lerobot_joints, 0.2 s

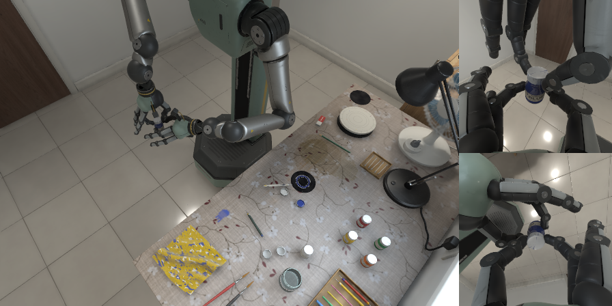R joints 125 -12 -129 87 -44 37 -153, 501 98 170, -1 0 -100, 97 -26 -1, 24, tips 0 -22 144, 23 89 140, 0 20 146, -23 78 145. L joints -2 25 6 120 -66 -7 128, 499 102 137, 48 -82 -30, -86 -50 -1, 27, tips 0 23 144, 23 -78 145, 0 -21 146, -23 -78 145. Torso joints 668. Camera 753 789 965, -37 -41 -83, -74 67 0
{"right_j1.pos": 125.1, "right_j2.pos": -12.4, "right_j3.pos": -128.7, "right_j4.pos": 86.6, "right_j5.pos": -43.9, "right_j6.pos": 37.0, "right_j7.pos": -152.7, "right_grip.pos": 19, "right_thumb_x.pos": 0.0, "right_thumb_y.pos": -21.6, "right_thumb_z.pos": 144.3, "right_index_x.pos": 23.0, "right_index_y.pos": 88.7, "right_index_z.pos": 140.2, "right_middle_x.pos": 0.0, "right_middle_y.pos": 20.4, "right_middle_z.pos": 146.1, "right_ring_x.pos": -23.0, "right_ring_y.pos": 78.5, "right_ring_z.pos": 145.1, "left_j1.pos": -2.1, "left_j2.pos": 25.3, "left_j3.pos": 5.7, "left_j4.pos": 120.2, "left_j5.pos": -66.3, "left_j6.pos": -6.7, "left_j7.pos": 127.8, "left_grip.pos": 21, "left_thumb_x.pos": 0.0, "left_thumb_y.pos": 23.4, "left_thumb_z.pos": 144.1, "left_index_x.pos": 23.0, "left_index_y.pos": -78.1, "left_index_z.pos": 144.7, "left_middle_x.pos": 0.0, "left_middle_y.pos": -21.1, "left_middle_z.pos": 145.8, "left_ring_x.pos": -23.0, "left_ring_y.pos": -77.8, "left_ring_z.pos": 145.0, "t1.pos": 668.0}

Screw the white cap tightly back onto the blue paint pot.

{"right_j1.pos": 124.9, "right_j2.pos": -12.5, "right_j3.pos": -128.8, "right_j4.pos": 86.5, "right_j5.pos": -43.8, "right_j6.pos": 37.0, "right_j7.pos": -152.7, "right_grip.pos": 7, "right_thumb_x.pos": 0.0, "right_thumb_y.pos": -7.7, "right_thumb_z.pos": 139.5, "right_index_x.pos": 23.0, "right_index_y.pos": 89.0, "right_index_z.pos": 140.4, "right_middle_x.pos": 0.0, "right_middle_y.pos": -1.2, "right_middle_z.pos": 137.8, "right_ring_x.pos": -23.0, "right_ring_y.pos": 78.4, "right_ring_z.pos": 145.2, "left_j1.pos": -2.0, "left_j2.pos": 25.4, "left_j3.pos": 5.7, "left_j4.pos": 120.2, "left_j5.pos": -66.4, "left_j6.pos": -6.8, "left_j7.pos": 127.9, "left_grip.pos": 9, "left_thumb_x.pos": 0.0, "left_thumb_y.pos": -3.2, "left_thumb_z.pos": 132.3, "left_index_x.pos": 23.0, "left_index_y.pos": -78.6, "left_index_z.pos": 144.5, "left_middle_x.pos": 0.0, "left_middle_y.pos": 18.8, "left_middle_z.pos": 123.8, "left_ring_x.pos": -23.0, "left_ring_y.pos": -78.4, "left_ring_z.pos": 144.7, "t1.pos": 668.0}
